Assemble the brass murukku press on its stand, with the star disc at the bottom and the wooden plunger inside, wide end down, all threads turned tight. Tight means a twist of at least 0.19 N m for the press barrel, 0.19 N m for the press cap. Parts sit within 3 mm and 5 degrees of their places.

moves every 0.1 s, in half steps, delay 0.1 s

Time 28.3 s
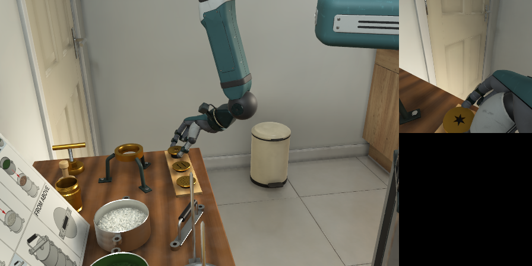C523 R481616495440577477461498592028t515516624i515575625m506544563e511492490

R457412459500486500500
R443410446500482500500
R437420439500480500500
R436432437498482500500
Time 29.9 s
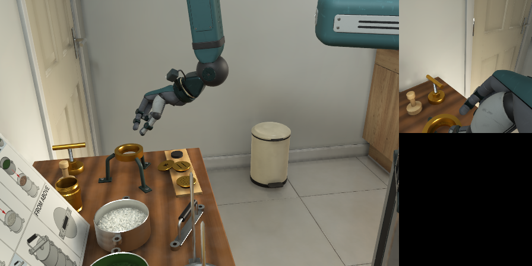C523 R461593475447577464442498582009t516530624i516563625m506544574e506467472

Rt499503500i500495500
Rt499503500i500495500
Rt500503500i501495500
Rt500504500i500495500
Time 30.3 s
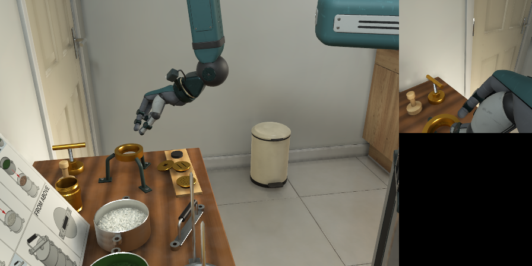C523 R461593475447577464442498582002t515533624i516557626m506544574e506467472

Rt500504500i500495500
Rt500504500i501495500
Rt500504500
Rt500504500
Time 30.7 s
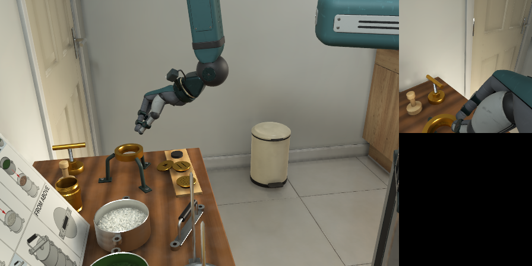C523 R461593475447577464442498582000t515538624i517552626m506544574e506467472

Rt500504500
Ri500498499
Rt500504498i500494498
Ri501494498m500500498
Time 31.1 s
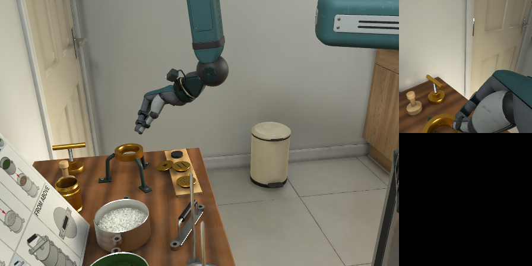C523 R461593475447577464442498582000t515540625i517552626m506544574e506467472

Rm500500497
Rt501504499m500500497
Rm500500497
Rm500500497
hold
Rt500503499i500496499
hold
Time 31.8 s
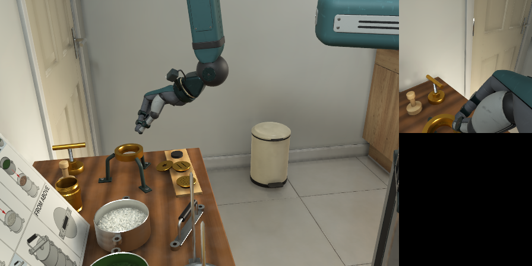C523 R461593475447577464442498582000t515539624i517551625m506544568e506467472

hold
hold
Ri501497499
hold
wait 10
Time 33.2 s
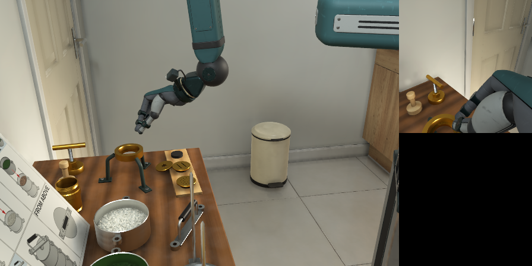C523 R461593475447577464442498582000t515539624i517551625m506544568e506467472

hold
Rt500503499
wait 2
R508502499502498500500
R516504498506494497500
R528510495517486492500
R534518494529476487500i500497499
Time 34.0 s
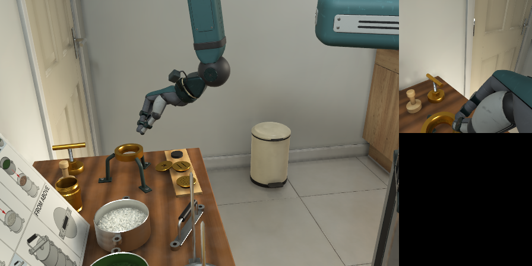C523 R463594474449579465440496580000t515539624i517551625m506544568e506467472

R536528494538468483500
R531536492542462481500t500502499
R523542491544458479500
R517544492544456479500
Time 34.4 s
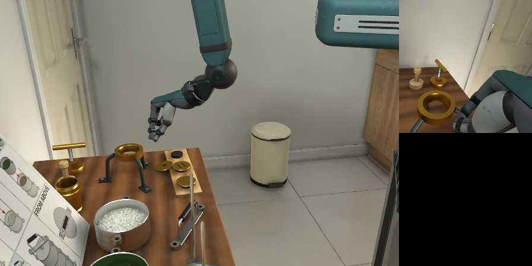C523 R471600474466592479422485561000t515539624i517551625m506544568e505470472

R511546493542456481500
R505548493540458483500
R501548494533464486500
R499544494523474489500
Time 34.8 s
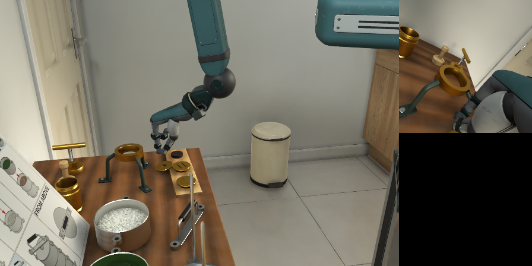C523 R473610473482598499406483529000t515539624i517551625m506544568e504477470

R497532494511486495500
R498520496
hold
R500502500
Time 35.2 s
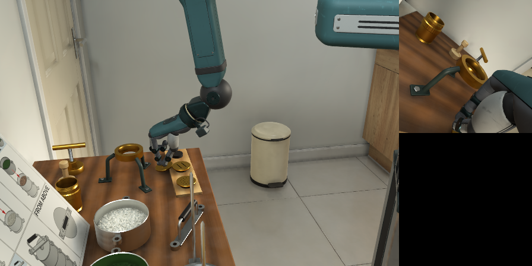C523 R473617472485599505403485519000t515539624i517551625m506544568e503481469

hold
hold
R498504500
R498512500
R498518502500500502500
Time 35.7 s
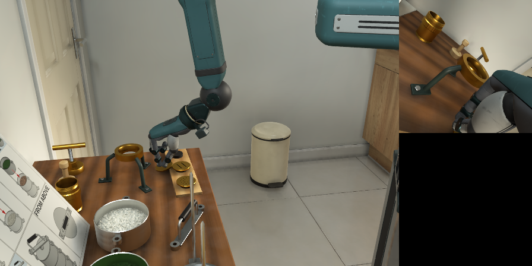C523 R473618473485599505403484519000t515539624i517551625m506544568e503482469

R498520502500502502500
R499520506498504502500
R499520508498504502500
R498512514500502502500t501503499
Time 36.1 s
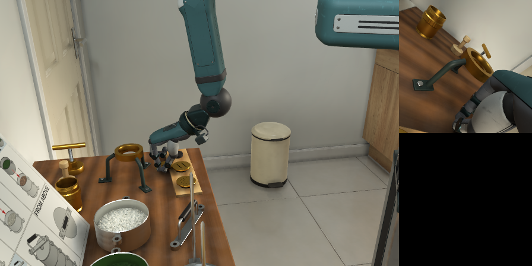C523 R472622474484599505404483521000t515539624i517551625m506544568e504487470

R496504521502502500500
R497500523504502500500t500503499
R497500525
R497500523504502500500
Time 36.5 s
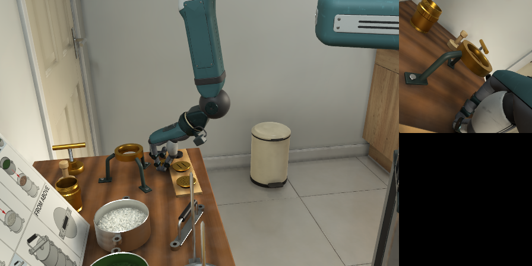C523 R472622478484598507404483522000t515539624i517551625m506544568e504487473

R497500523
R496500519502502500500
R498498514
R499492508
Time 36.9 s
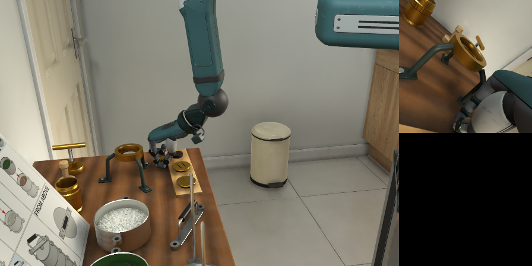C523 R471622482484598509404483523000t515539624i517551625m506544568e505487475

R500484504500500496500t500502499i501498499
R499476510500498482500t500494500i500506501m500500501
R496472521498496468500t500480501i498523502m500500504
R493476527495494458500t500471501i498533501m500500506
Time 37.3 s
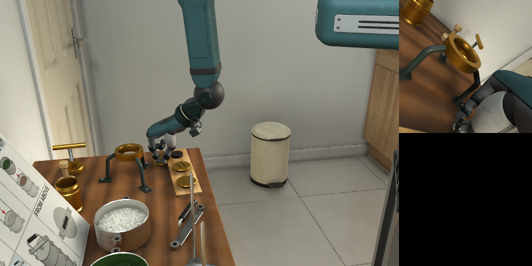C523 R471618484499600508402497521012t515527625i516564627m506544571e505479476

R491484529493494455500t500476500i499527499
R493492525494494464500m500500502
R496494517495496478500i500505499
R499496508
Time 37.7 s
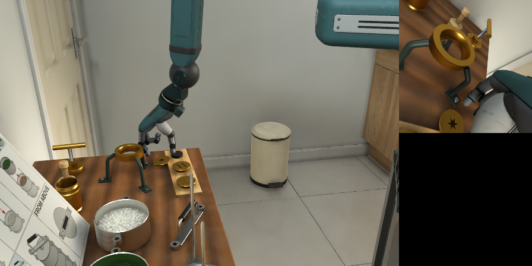C523 R470616488520598505404519518041t515509624i516585626m506544574e507473478

R498498504500500496500
R500500502t500501501i499499500
hold
Rt500501500
Rt500498500i500503500
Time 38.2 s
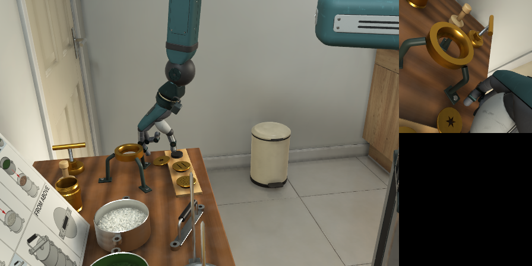C523 R470616489521598504404520518040t515509625i515584626m506544574e507473478

Rt500491500i500510500
Rt500484500i500517499
Rt501482498i501516498
Rt501487498i501511498
